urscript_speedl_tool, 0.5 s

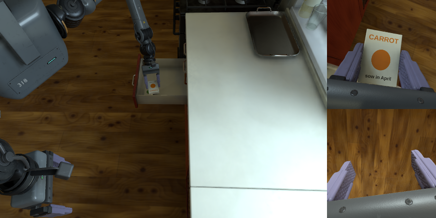R -253 513 116, 15 99 6, 23 3 -97, 94. L -102 993 790, 9 77 -63, -99 0 -14, 59. Camera 1675, -4 84 53, 100 4 0

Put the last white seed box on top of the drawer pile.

speedl(in_tool([0.000, 0.000, 0.000, 0.00, 0.00, 0.00]), a=5) # right
rq_move(0) # right
speedl(in_tool([-0.243, 0.032, -0.002, -0.15, -0.01, 0.19]), a=5) # left
rq_move(101) # left
